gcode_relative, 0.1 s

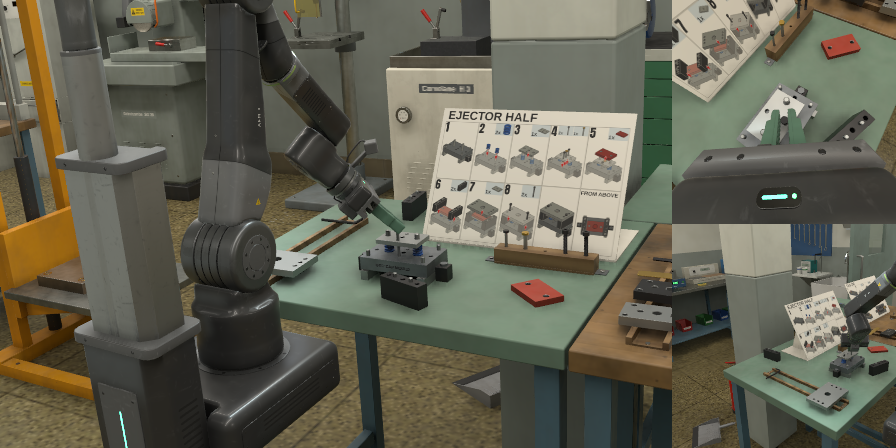R 443 -94 110, 45 -54 -71, -77 -64 0, 11. Base. Camera -932 -913 652, 78 54 -31, 55 -83 -8

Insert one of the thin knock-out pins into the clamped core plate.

G91 G1 X0.0 Y0.4 Z-2.5 A0.0 B0.0 C0.0 S0.0
